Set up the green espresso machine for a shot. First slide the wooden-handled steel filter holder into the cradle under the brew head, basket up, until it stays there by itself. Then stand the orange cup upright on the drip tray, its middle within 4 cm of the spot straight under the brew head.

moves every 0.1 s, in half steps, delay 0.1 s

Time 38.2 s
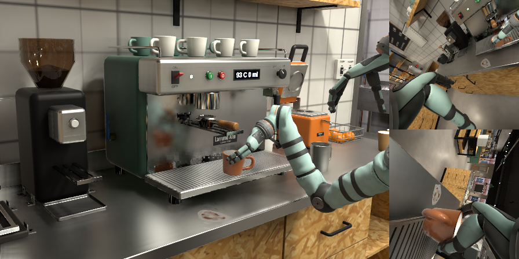C512 R535581561423562517479500402062t513504605i518579605m503579605e607607548 L586527456500600500599500487081t513510603i518411604m503411605e593488380

R491496570500488500500
R470498555501490498500
R454498540503494500500
R440500525e439458483
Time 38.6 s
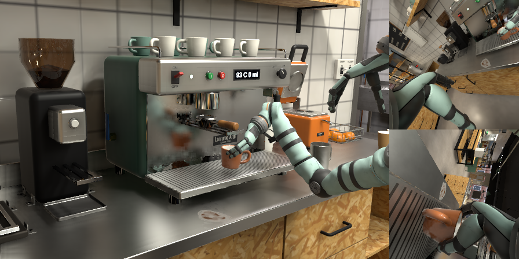C512 R531582573422562510487500401062t513504605i518579605m503579605e602597553 L586527457500600500599500487081t513510603i518411604m503411605e593488380

R433502515e435460475
R441502505e448464478
R456504503e463470482
R473506501e476482488
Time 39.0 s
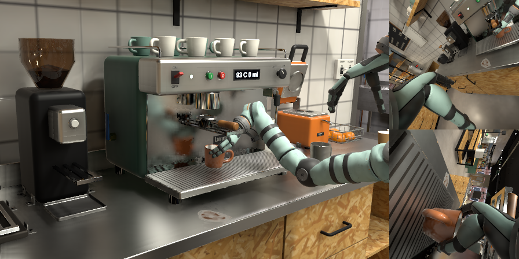C512 R516584578422562510488500401062t513504605i518579605m503579605e592589548 L586527456500600500599500487081t513510603i518411604m503411605e593487380

R484506497i499480500m502490499
R491504498
R495500496
hold
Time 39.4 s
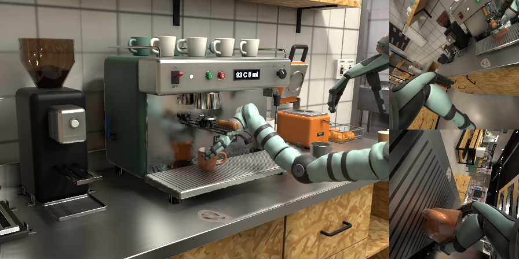C512 R514586578422562510487500401062t513504605i518579606m504579605e590588547 L586527456500600500599500487081t513510603i518411604m503411605e593488380

hold
hold
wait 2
R504494495
hold
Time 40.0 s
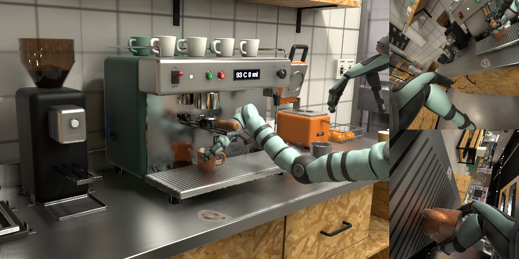C512 R513586578422562511487501401062t513504605i518579606m504579605e590588547 L586527456500600500599500487081t513510603i518411604m503411605e593488380

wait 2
Rt501515500i499490501m500495500
Rt499500500i500499500m500499500
Rt500499500i500501500m500501500
Rt500499500i500502500m500502500
Rt500499500i500502500m500503500
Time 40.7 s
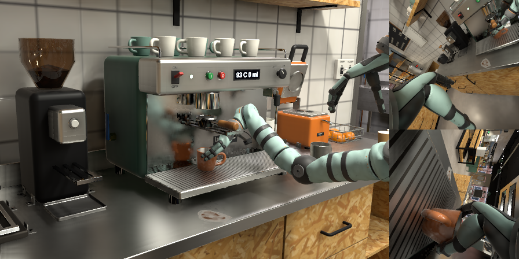C512 R513586578422562511487501401067t513501605i519581605m504580605e590588547 L586527456500600500599500487081t513510603i518411604m503411605e593488380

Rt500498500i500502500m500503500
Rt500491500i499505500m500508500
Rt500486498i499506499
Rt500490498i499505499
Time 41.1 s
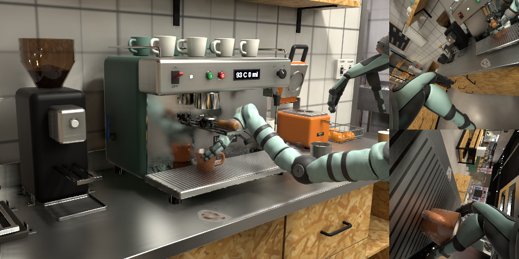C512 R513586578422562511487501401081t513493604i518587605m504588606e590588547 L586527456500600500599500487081t513510603i518411604m503411605e593488380

Rt500496499
Rm500501500
Rt500501500
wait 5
R503494497
R505494497
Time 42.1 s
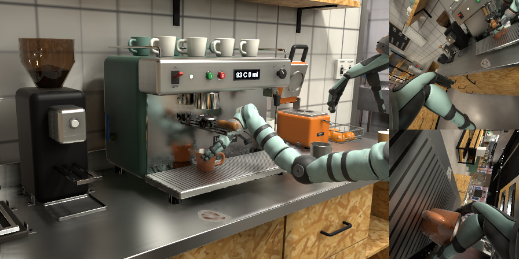C512 R513586578422562511487501401081t513489603i518589604m504589606e590588547 L586527456500600500599500487081t513510603i518411604m503411605e593488380

R508494496
R518492497
R533488498
R547486497
